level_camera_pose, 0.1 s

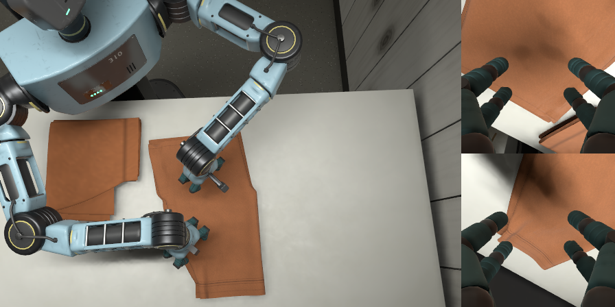R -110 1061 -7, 10 99 -13, 62 4 78, 59, tips 18 -38 131, 19 38 131, -19 38 131, -19 -38 131. L -79 1076 183, -1 100 0, -69 0 -72, 59, tips 19 38 131, 19 -38 131, -19 -38 131, -19 38 131. Base. Camera 1188, 0 98 22, 100 0 0
R472765248510599487562504578059t500500500i500500500m500500500r500500500 L480769296499600500431500428059t500500500i500500500m500500500r500500500 B500500500

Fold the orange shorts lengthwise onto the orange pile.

R470766254508599490549505587060 L488769292500600500446500416060i500499500
